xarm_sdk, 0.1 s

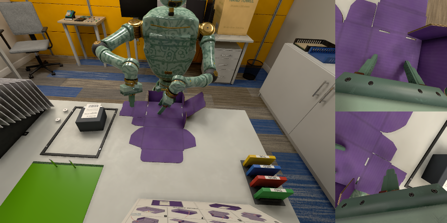R 603 -182 840, 24 -3 -97, 69 -70 19, 0. L 547 -28 778, 2 -47 -88, -100 -4 0, 72. Base. Camera 1256 37 1409, -73 -2 -68, -6 100 4
right.set_servo_cartesian([602.9, -181.7, 839.7, 168.7, -8.3, 46.0])
right.set_gripper_position(0)
left.set_servo_cartesian([547.3, -27.9, 777.9, -180.0, -28.3, -87.6])
left.set_gripper_position(553)
base.move(0.0, 0.0, 0.0)

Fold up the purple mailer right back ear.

right.set_servo_cartesian([625.6, -190.9, 824.2, 173.7, -5.6, 26.9])
right.set_gripper_position(4)
left.set_servo_cartesian([546.7, -27.8, 766.6, -180.6, -27.7, -87.2])
left.set_gripper_position(554)
base.move(-0.1, 0.0, 0.0)
